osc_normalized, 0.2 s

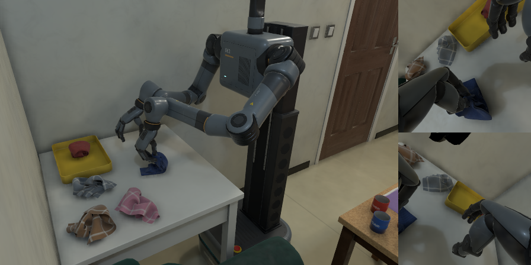R 541 -194 881, 0 1 -100, 99 -15 0, 62, tips 17 7 124, 27 86 125, 6 86 124, -16 87 121. L 510 -38 853, -39 0 -92, -92 0 39, 0, tips 13 -36 124, 24 -50 125, 6 -52 126, -13 -48 121. Base. Camera 859 927 1477, -45 -77 -46, -86 51 0

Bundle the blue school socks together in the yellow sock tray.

[0.000, 0.000, 0.000, 0.000, 0.000, 0.000, -0.30, 0.000, 0.000, 0.000, 0.000, 0.000, 0.000, 0.000, 0.000, 0.000, 0.000, 0.000, 0.000, 0.000, 0.002, 0.001, 0.006, 0.014, 0.007, 1.00, 0.000, 0.000, 0.000, 0.000, 0.000, 0.000, 0.000, 0.000, 0.000, 0.000, 0.000, 0.000, 0.000, 0.000, 0.000]
